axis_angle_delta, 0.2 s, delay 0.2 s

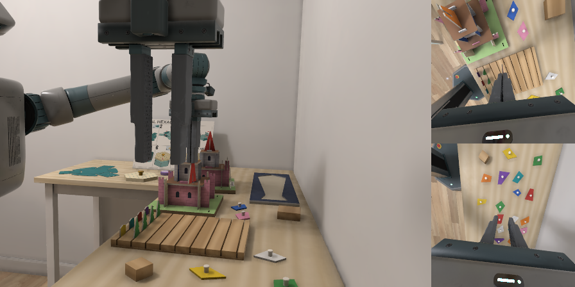R 561 -458 288, 0 0 -100, 96 -27 0, 30. L 592 91 196, 0 0 -100, 90 -43 1, 2. Base. Camera 600 -832 340, 6 99 -11, 100 -6 3

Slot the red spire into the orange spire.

right position: 0.0 0.0 0.0; rotation: -0.92 0.38 -0.02 0.1
left position: -0.6 7.3 9.9; rotation: 0.02 0.01 -1.00 29.9; gripper: 0.0
base: 0.0 0.0 0.0
